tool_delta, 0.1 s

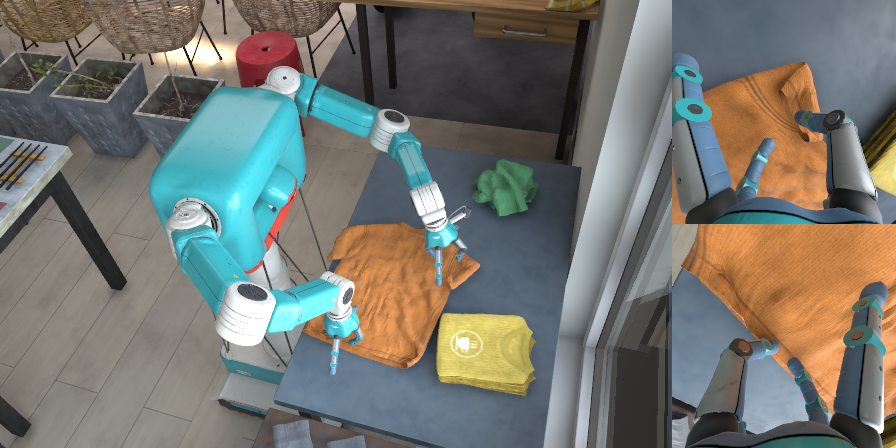R -135 1351 829, 0 100 0, 95 0 -31, 17, tips 0 -16 123, 92 0 112, 0 15 122, -94 0 110. L 144 1318 1042, 25 96 -10, 91 -26 -33, 36, tips 0 25 123, 96 0 108, 0 -24 123, -96 0 109. Base. Camera 1369, -9 74 67, 99 12 0

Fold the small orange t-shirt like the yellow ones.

R498519500500500500505t500498501i504500496m500503501r498500498 L500500500500500500501i500500500m500499500r500500500 B500500500
